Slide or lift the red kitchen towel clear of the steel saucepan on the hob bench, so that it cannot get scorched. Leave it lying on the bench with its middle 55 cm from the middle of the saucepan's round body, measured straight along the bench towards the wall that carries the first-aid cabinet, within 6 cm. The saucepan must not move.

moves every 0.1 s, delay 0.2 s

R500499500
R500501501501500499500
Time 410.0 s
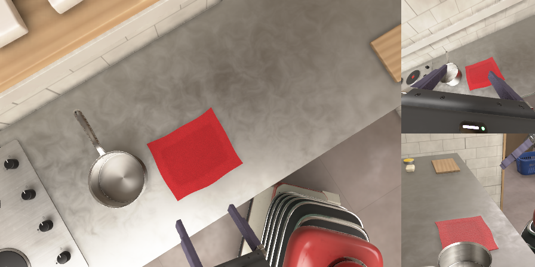C586 R505681216459561567590540519128

R500504503502500497500
R501509506503500494500
R501515510505499491500
R501523515507499487500
R501529519509500484500
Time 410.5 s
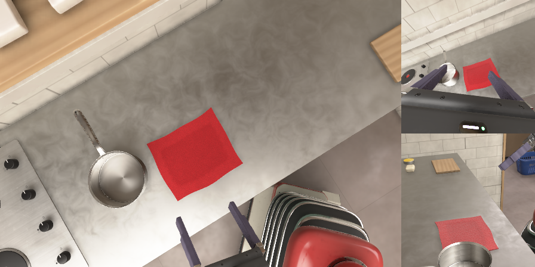C586 R506683218462561569592534520128

R500536523510501484500
R500541527509501485500
R500545530507503487500
R499546531505505491500
R498546530503505495500
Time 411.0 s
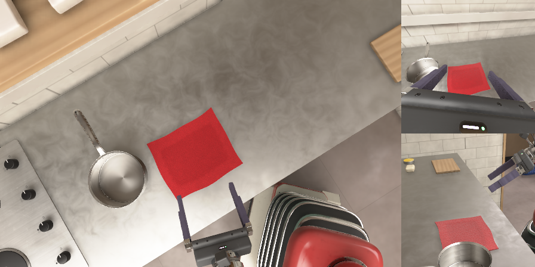C586 R506702230479558579597505523128

R498546530501506498500
R498547530500506500500
R498547530500506501500
R499543527500505501500
R499538523500504501500
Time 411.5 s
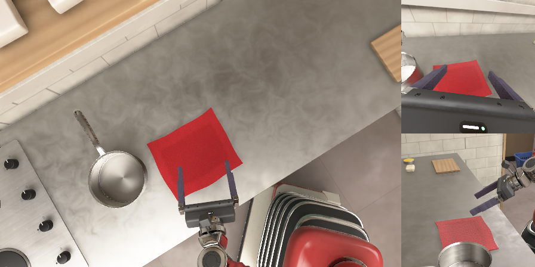C586 R505727246491557582599498513128

R499529517500502502500
R499519512500501501500
R500509506500501501500
hold
hold
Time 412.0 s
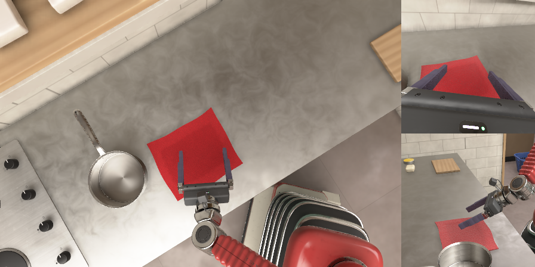C586 R505743256494557582600500507128

hold
hold
R500498500
R500497500
hold
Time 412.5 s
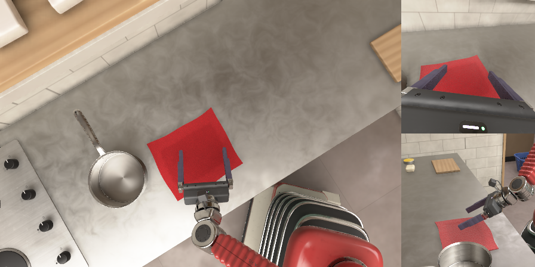C586 R505743256494557582600500507128

hold
hold
R500502502
R501506504
R502511509
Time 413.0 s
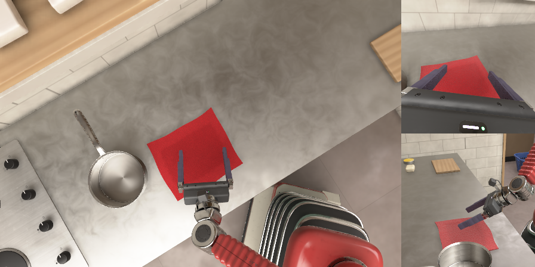C586 R505743256494557582600500507128

R503516513
R503520514501500500500
R503521512
R502518507
R501514504
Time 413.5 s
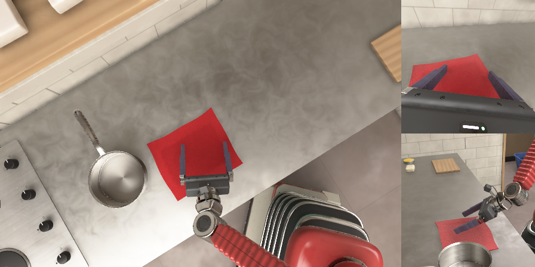C586 R506751261494556583600500507128

R500509501
R500506501
hold
hold
R503503503
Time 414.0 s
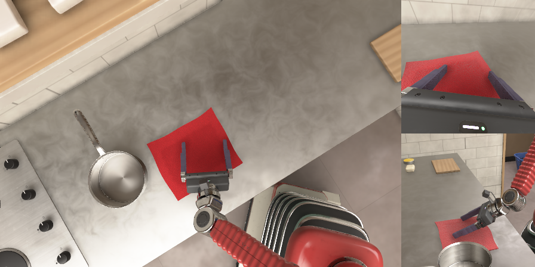C586 R506756263495555583600500507128

R506503506
R512504512
R517503517
R524503524
R528503530
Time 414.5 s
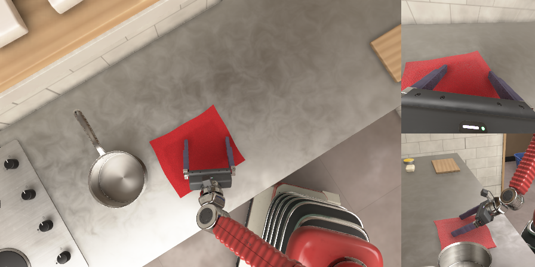C586 R509756266494555583600499507128

R531503533
R533503534500500500500
R534503535
R533503535
R533503535500501501500
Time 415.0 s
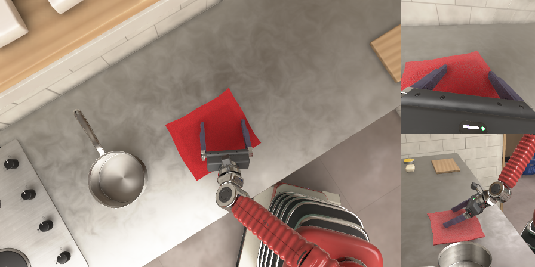C586 R523756282494555584600499507128

R533503534
R534503534
R533503534
R533503534500500501500
R533503534
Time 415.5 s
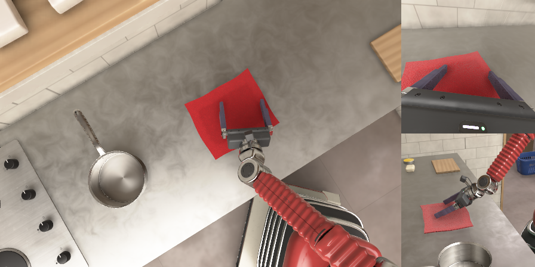C586 R540756299495554584600499507128

R532503534
R530503532
R526503527
R522503521
R515503515
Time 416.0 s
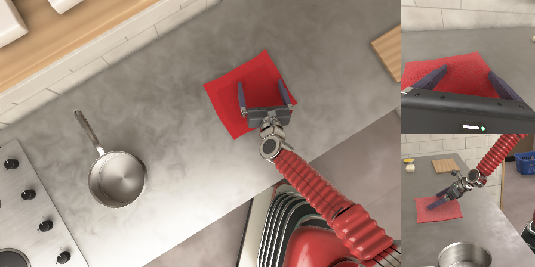C586 R555756316494553584600500507128

R509503509
R504503505
hold
R501503500
hold
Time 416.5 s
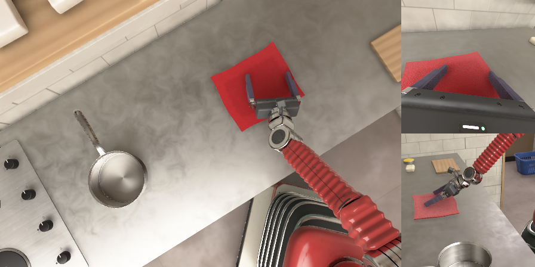C586 R561756322495553584600500507128

R500502500
R500498499
R500492499
R500479498
R500467495
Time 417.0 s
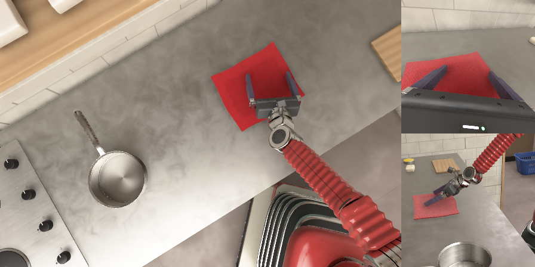C586 R561756322494554584600500507128

R501459485
R501459476499500500500
R501462473
R502470476
R502480482499500499500
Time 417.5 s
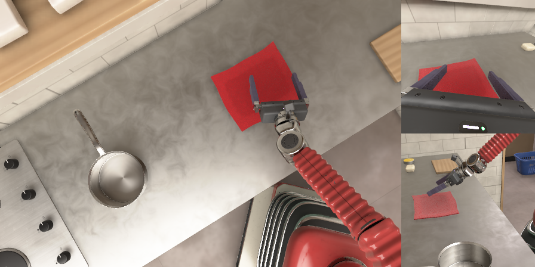C586 R561739315494554584600500507128

R500487489
R500494495
hold
hold
hold
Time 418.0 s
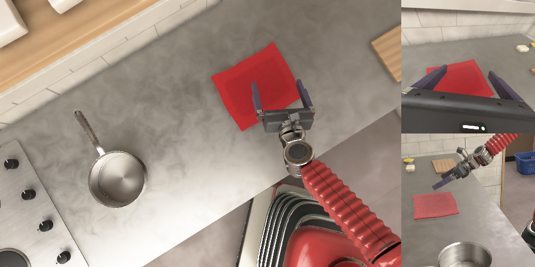C586 R562731308495555583600500507128

hold
hold
hold
hold
hold
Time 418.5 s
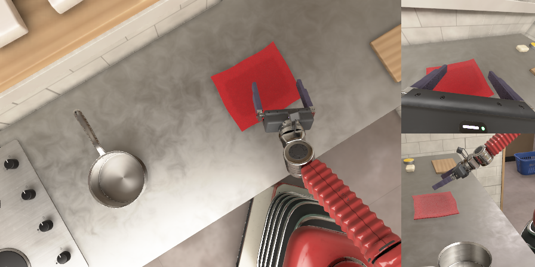C586 R562731308495555583600500507128

hold
hold
hold
hold
hold
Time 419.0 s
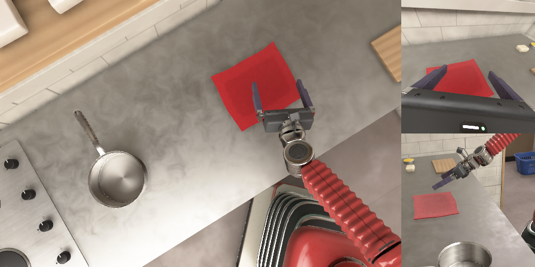C586 R562731308495555583600500507128

hold
hold
hold
hold
hold
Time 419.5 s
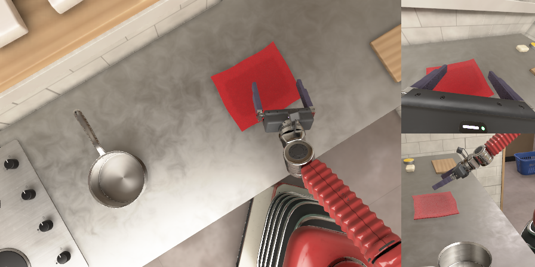C586 R562731308495555583600500507128

done
